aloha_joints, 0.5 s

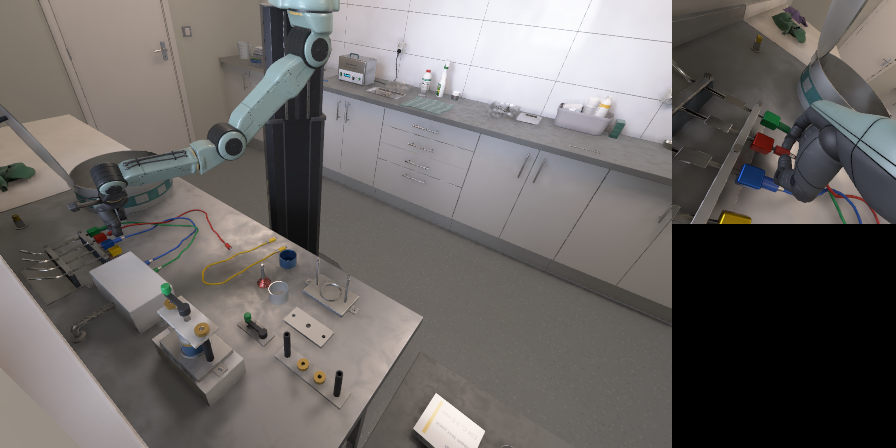R joints 71 45 45 -31 -87 87, 215 -683 38, 10 1 -99, -91 -39 -10, 0, tips 21 42 128, 25 67 130, 8 54 75, -13 51 67. Torso joints 703. Base. Camera 1231 -344 745, -74 32 -59, 35 94 7
[1.233, 0.792, 0.793, -0.547, -1.525, 1.521, 0.00, 0.021, 0.042, 0.128, 0.025, 0.067, 0.130, 0.008, 0.054, 0.075, -0.013, 0.051, 0.067, 0.703, 0.000, 0.000, 0.000]

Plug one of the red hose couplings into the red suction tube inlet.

[1.232, 0.804, 0.765, -0.542, -1.487, 1.523, 0.00, 0.027, 0.071, 0.109, 0.031, 0.040, 0.111, 0.008, 0.053, 0.076, -0.013, 0.051, 0.068, 0.703, 0.000, 0.000, 0.000]
